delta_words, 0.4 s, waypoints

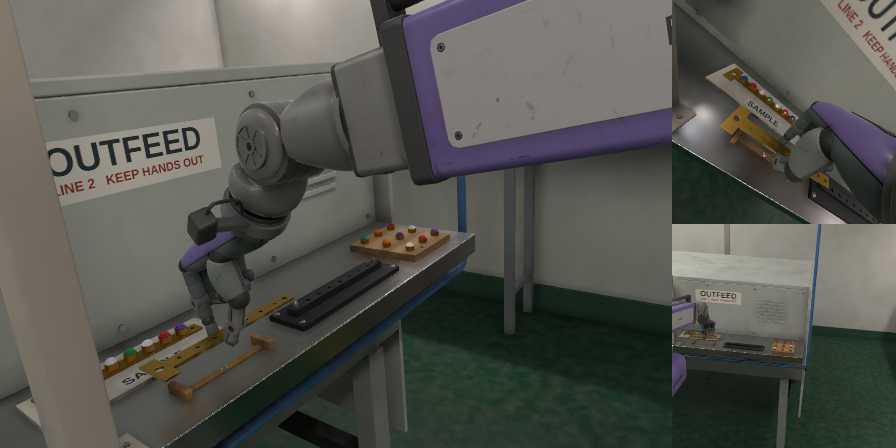R -145 249 496, 0 100 0, -78 0 62, 0, tips 15 35 121, 16 64 122, 6 33 77, -8 29 69, -17 31 61. Base. Camera 294, -3 28 96, 100 9 0

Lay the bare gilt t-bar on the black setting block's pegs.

R right 88 up 7 away 120 tipaway 2 cw 1 tipright 2t500506498i500496499m500500500r500500498l500501501 B500500500
